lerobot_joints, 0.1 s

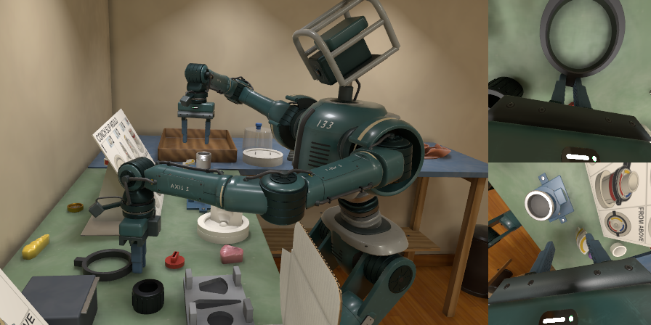R joints 124 70 -101 117 -70 103 -18, 364 -308 192, 0 0 -100, 92 -40 0, 60. L joints 82 17 -81 58 80 -91 -162, 592 122 16, 0 -1 -100, -38 -92 0, 15. Torso joints 336. Base. Camera 670 922 482, -35 -90 -27, -94 35 5
{"right_j1.pos": 123.8, "right_j2.pos": 70.0, "right_j3.pos": -101.4, "right_j4.pos": 117.2, "right_j5.pos": -70.2, "right_j6.pos": 102.7, "right_j7.pos": -18.1, "right_grip.pos": 55, "left_j1.pos": 81.8, "left_j2.pos": 17.2, "left_j3.pos": -81.2, "left_j4.pos": 58.1, "left_j5.pos": 80.2, "left_j6.pos": -91.0, "left_j7.pos": -162.4, "left_grip.pos": 14, "t1.pos": 336.0, "forward.pos": 0.0, "left.pos": 0.0, "turn_left.pos": 0.0}

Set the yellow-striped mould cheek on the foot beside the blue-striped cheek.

{"right_j1.pos": 121.6, "right_j2.pos": 75.4, "right_j3.pos": -104.3, "right_j4.pos": 116.5, "right_j5.pos": -75.5, "right_j6.pos": 100.9, "right_j7.pos": -10.4, "right_grip.pos": 55, "left_j1.pos": 84.0, "left_j2.pos": 17.4, "left_j3.pos": -80.1, "left_j4.pos": 58.8, "left_j5.pos": 80.9, "left_j6.pos": -93.5, "left_j7.pos": -162.0, "left_grip.pos": 0, "t1.pos": 336.1, "forward.pos": -0.2, "left.pos": -0.1, "turn_left.pos": 0.0}
